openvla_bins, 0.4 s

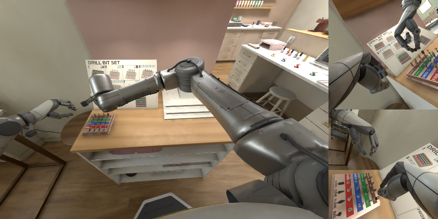R -346 -2 617, -5 67 74, -75 -51 41, 0, tips 17 40 134, 18 61 135, 7 47 75, -11 44 66. L -517 11 611, 21 20 96, -30 94 -13, 15, tips 16 -35 134, 24 -66 136, 6 -66 135, -11 -67 131. Base. Head -14 45. Camera 518, 0 -71 -71

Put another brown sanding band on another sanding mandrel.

125 130 129 128 128 128 0 128 128 128 128 128 128 128 128 128 128 128 128 128 128 128 128 128 128 35 128 128 128 128 128 128 128 128 128 128 128 128 128 128 128 128 128
